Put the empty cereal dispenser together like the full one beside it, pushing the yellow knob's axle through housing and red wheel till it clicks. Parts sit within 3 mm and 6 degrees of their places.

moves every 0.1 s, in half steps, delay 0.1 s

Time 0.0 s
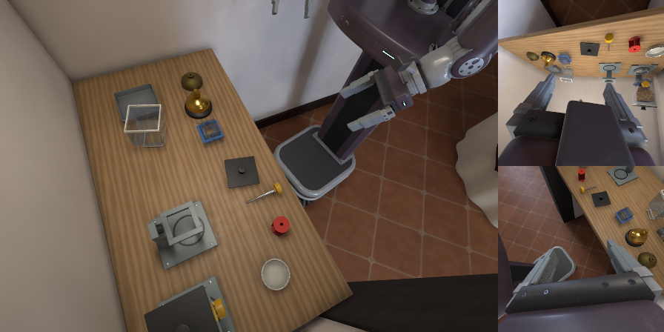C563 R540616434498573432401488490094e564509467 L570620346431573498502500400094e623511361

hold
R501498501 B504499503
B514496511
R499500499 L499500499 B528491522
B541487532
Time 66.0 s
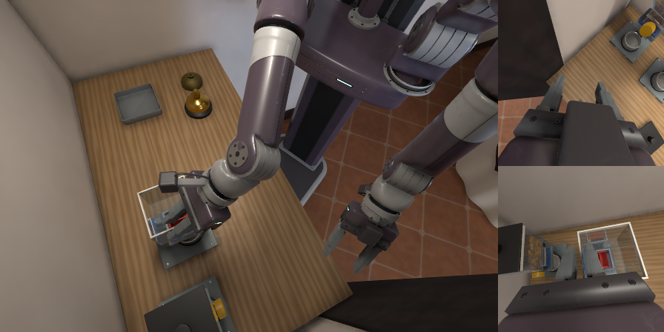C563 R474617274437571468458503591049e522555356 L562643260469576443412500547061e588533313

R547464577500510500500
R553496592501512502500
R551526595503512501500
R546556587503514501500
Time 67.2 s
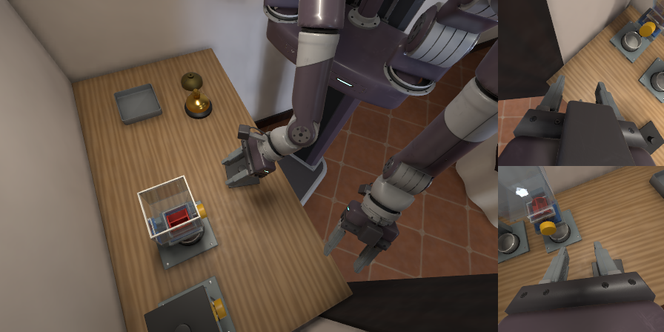C563 R499652316431571485480501598049e538557367 L562643260469576443412500547061e588533313

R533570562500508500500
R534566559500508500500
R534564559502508499500
R529556552502508499500
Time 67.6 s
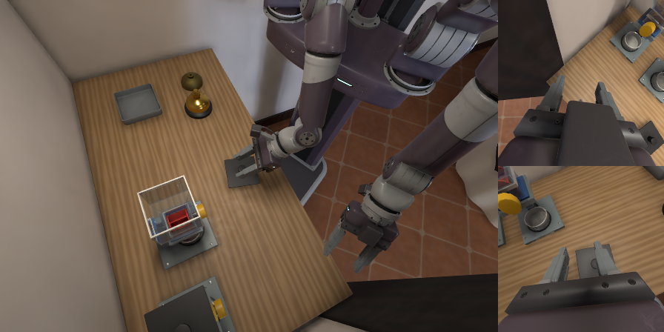C563 R507669329430571491487500599049e543566367 L562643260469576443412500547061e588533313

R523544545500506500500
R512524528
R505508511
hold
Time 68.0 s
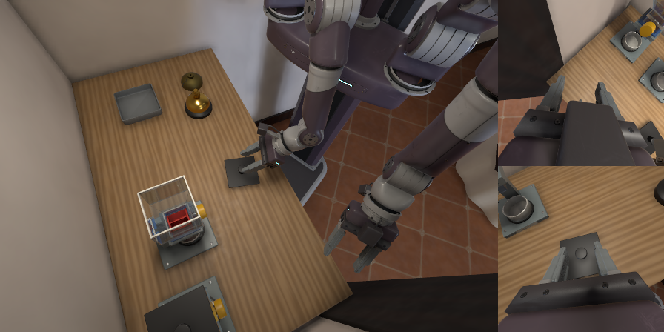C563 R510674334430571492489501599049e546571368 L562643260469576443412500547061e588533313

hold
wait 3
R500498500
hold
hold
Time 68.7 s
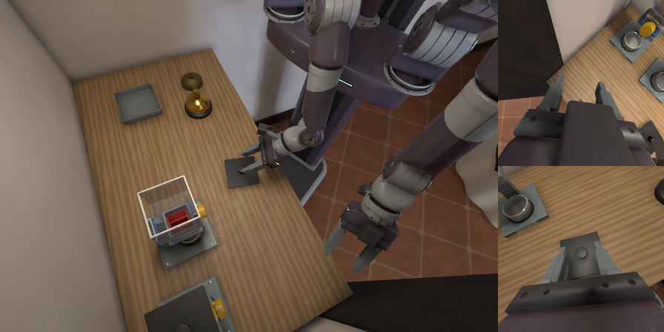C563 R510673333430571492489501599049e546571368 L562643260469576443412500547061e588533313

hold
R493520497
R487540494
R485544495
R487538498
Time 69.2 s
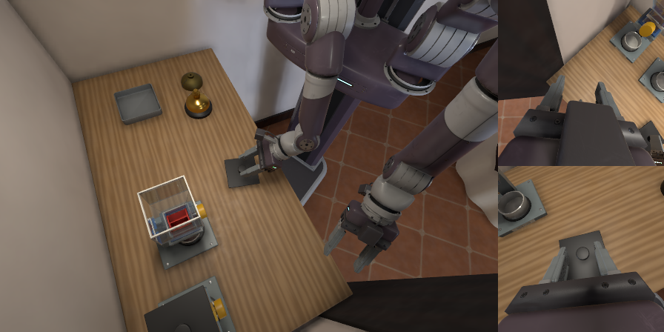C563 R507681332430571492489500599049e544577366 L562643260469576443412500547061e588533313

R493522500
hold
hold
R499498503500500500469
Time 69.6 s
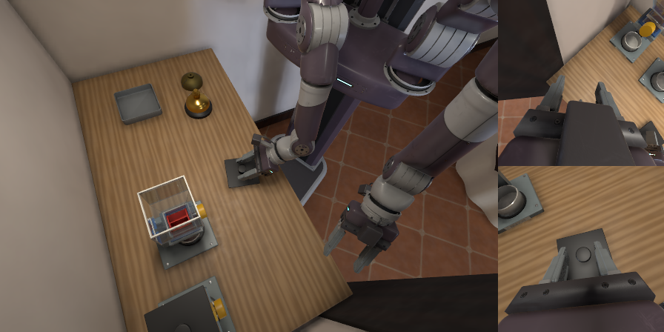C563 R507683332430571492489500599049e544580365 L562643260469576443412500547061e588533313

hold
hold
hold
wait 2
R499468503
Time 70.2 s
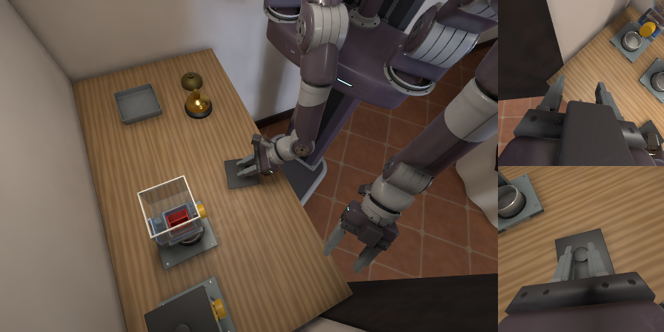C563 R507683332430571492489500599026e544580365 L562643260469576443412500547061e588533313

R498434501
R497408495500498500500
R493398492500496500500
R492390491
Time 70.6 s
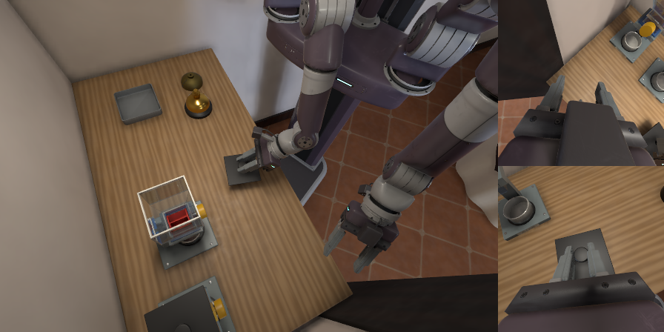C563 R506666330430571490487501599026e543564369 L562643260469576443412500547061e588533313

R491388489499498498500
R490386487499496498500
R487386487500496500500
R488386484500496500500
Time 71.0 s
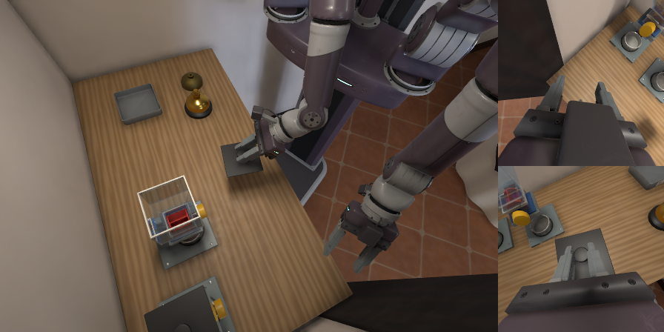C563 R505646328432572488484502599026e540546375 L562643260469576443412500547061e588533313

R486388481499496498500
R481390472499496498500
R476394465499494498500
R469402453499492498500
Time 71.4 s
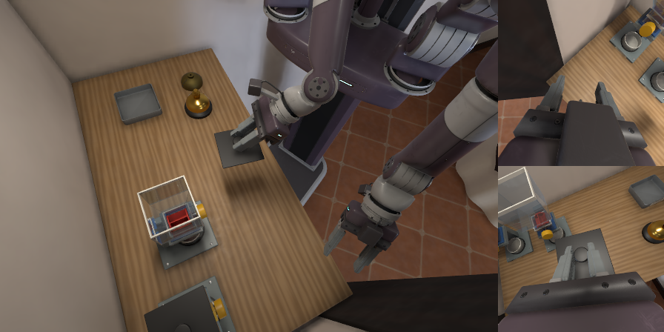C563 R501623323433573485481503598026e537532382 L562643260469576443412500547061e588533313

R463414443499490498500
R455432429498490497500
R450452421496490498500
R446476418496490498500
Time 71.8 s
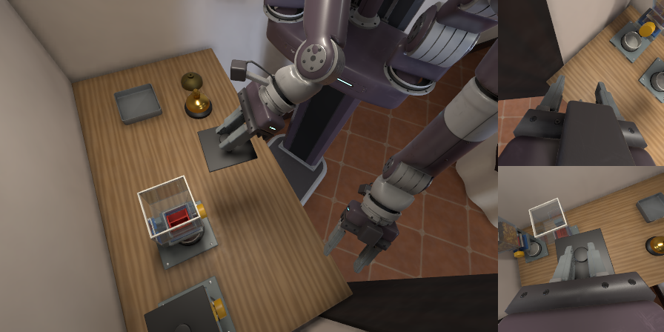C563 R493606310436574480474504597026e532529379 L562643260469576443412500547061e588533313

R444498419496490498500
R445516426496490498500
R448528433496492498500
R457532449496494498500
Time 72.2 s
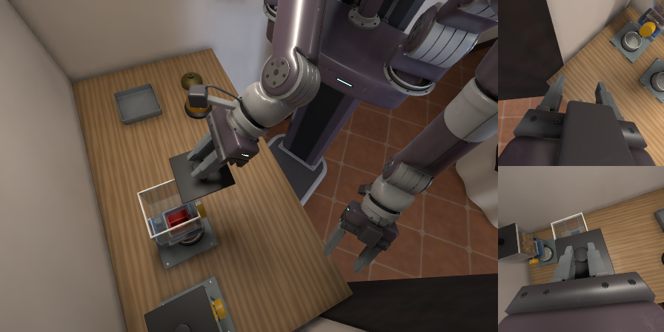C563 R480608291439576475468505595026e525537368 L562643260469576443412500547061e588533313

R467528464497496499500
R480518479
R489508490498498501500
R497504499
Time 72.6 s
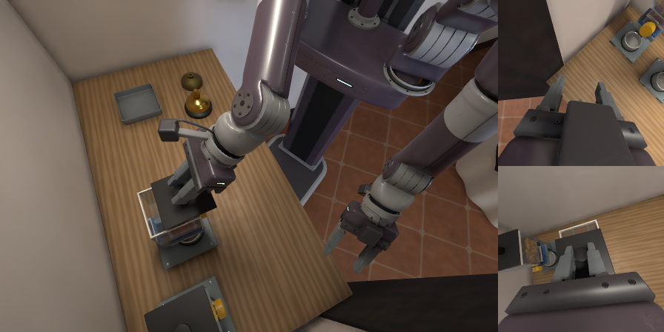C563 R474612285440576473466506594026e522543363 L562643260469576443412500547061e588533313

hold
hold
R501498502
hold
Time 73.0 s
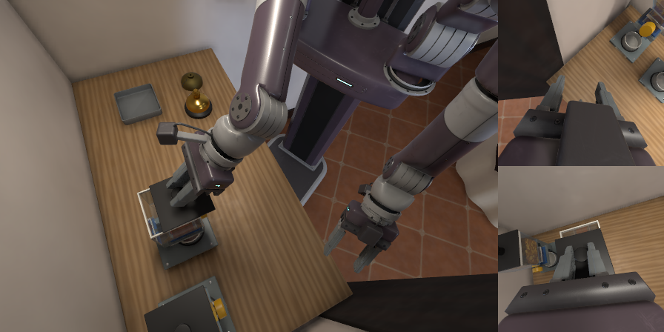C563 R474612285440575473466506594026e522543363 L562643260469576443412500547061e588533313

hold
hold
hold
R500498504
hold
R500498504
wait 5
R498496504
R492498502
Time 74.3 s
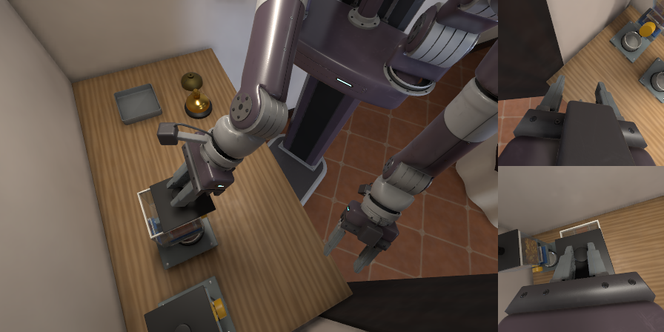C563 R474612285440575473466506594026e522543363 L562643260469576443412500547061e588533313

R488498500
R488498500
R488498500498500501500
R488498500
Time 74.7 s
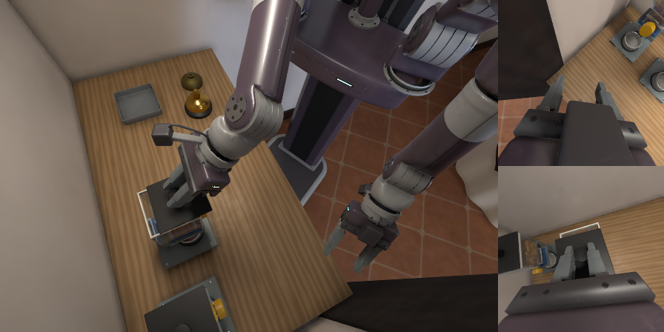C563 R472612284440575473466506594026e521544363 L562643260469576443412500547061e588533313

R488498500
R488498500
R488498500
R490498499498500501500
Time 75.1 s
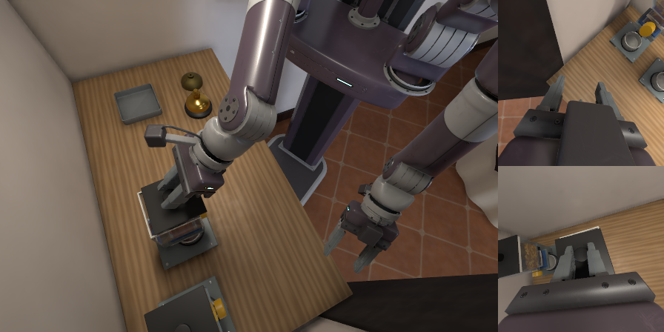C563 R470613284440575473466506594026e520545362 L562643260469576443412500547061e588533313

R490498499
R491500501
R494504501
R498508504
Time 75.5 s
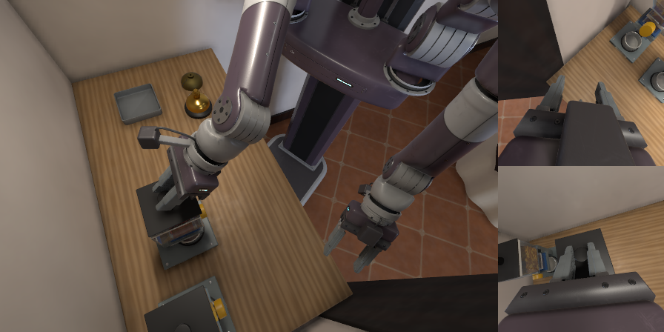C563 R468613283440575472466507594026e519546362 L562643260469576443412500547061e588533313

R496506505
R492502507
R488498507501500502500
R491500508500498504500
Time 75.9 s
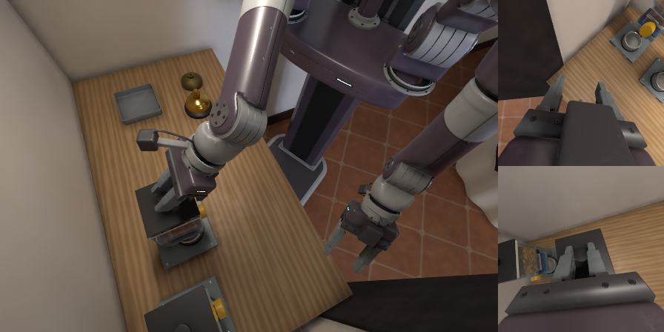C563 R467614283439575472466507594026e518546362 L562643260469576443412500547061e588533313

R498502504501500506500
R502502503502500508500
R503502501502500508500
R504504502502500508500
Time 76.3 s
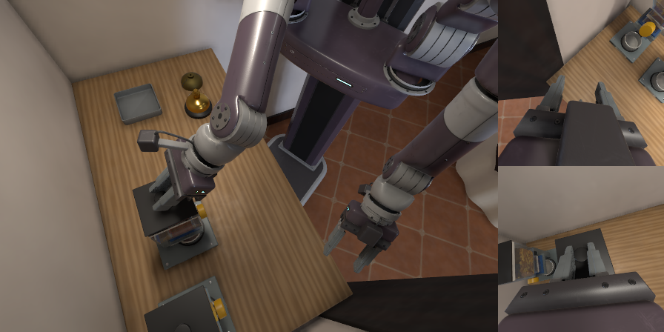C563 R466615284436572473465504594026e519548361 L562643260469576443412500547061e588533313

R505506501501500506500
R505506501500500504500
R504504502500500504500
hold
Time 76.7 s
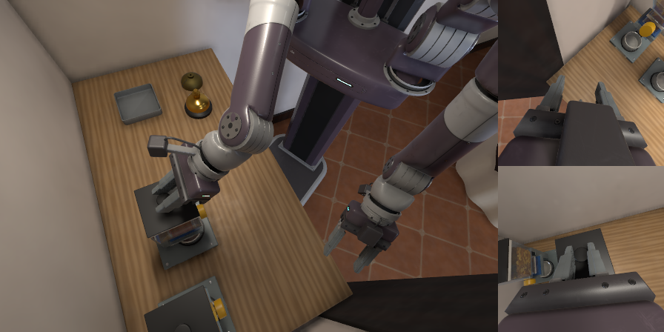C563 R467617283433570474465501594026e520550360 L562643260469576443412500547061e588533313

hold
hold
R501498502500500500516
hold
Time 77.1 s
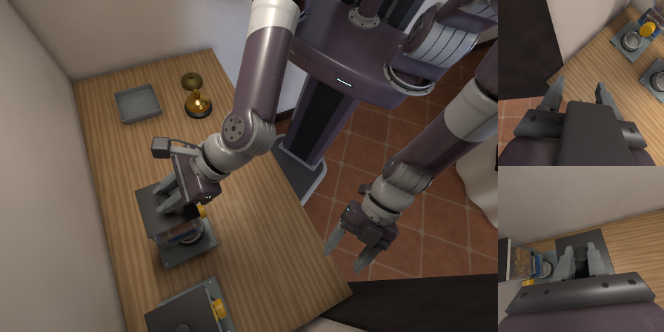C563 R467617283432569475465500594042e520550360 L562643260469576443412500547061e588533313

hold
hold
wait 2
R512474509
R527446514500500500540
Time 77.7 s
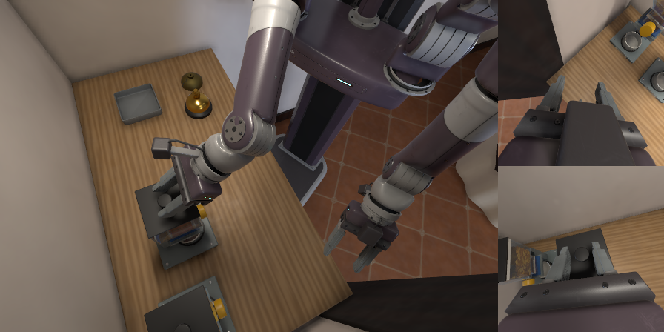C563 R468615283432569475465500594042e521549360 L562643260469576443412500547061e588533313

R539422518500500500540e523452526
R546412521500500500540e522448529
R546402521e523446530
R545402520e523450530
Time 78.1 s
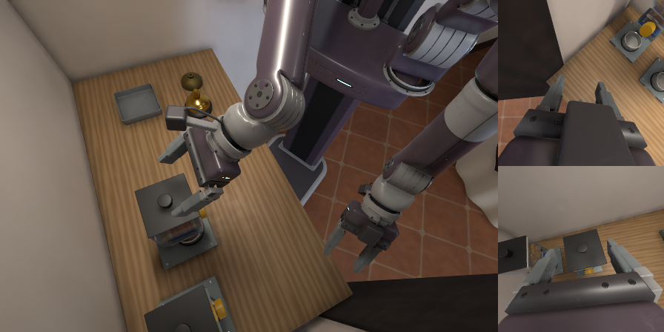C563 R478595287432569474465501594094e526537367 L563643260469576443412500547061e588533313

R545430520502500499500
R547462520
R530484515
R511494507
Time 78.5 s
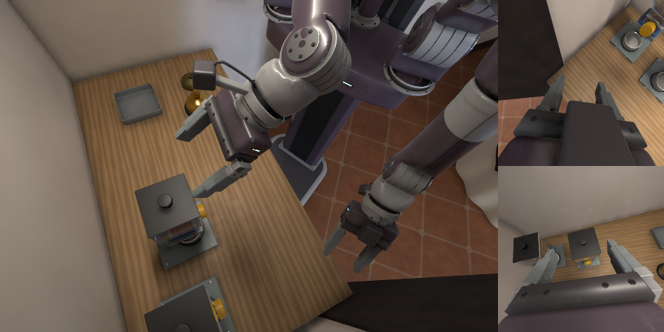C563 R486588290433569474465501594094e530531372 L562643260469576443412500547061e588533313

hold
hold
hold
hold
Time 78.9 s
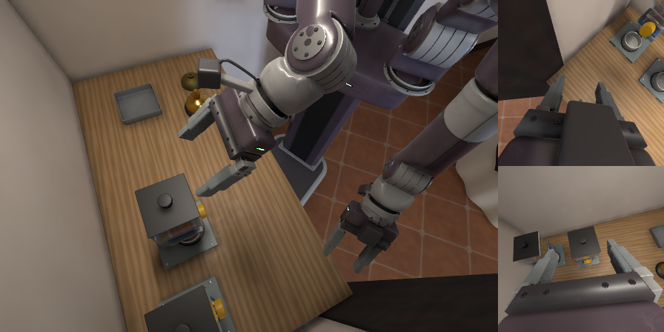C563 R486588290433569475465500594094e531531371 L562643260469576443412500547061e588533313

hold
R500498504
hold
hold
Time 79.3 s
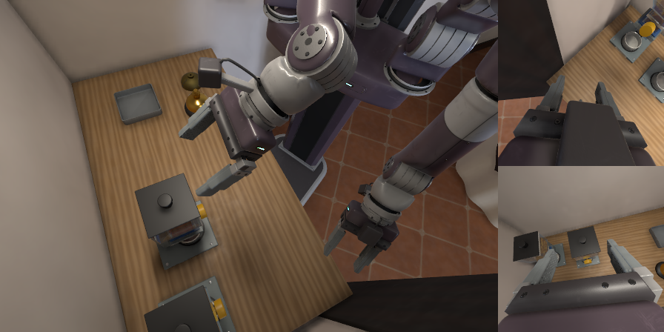C563 R486588290433569474465500594094e531531371 L562643260469576443412500547061e588533313

hold
hold
hold
hold
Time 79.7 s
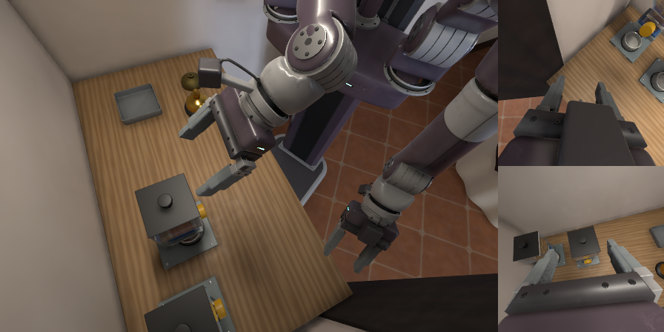C563 R486588290433569475465500594094e531531371 L562643260469576443412500547061e588533313

done
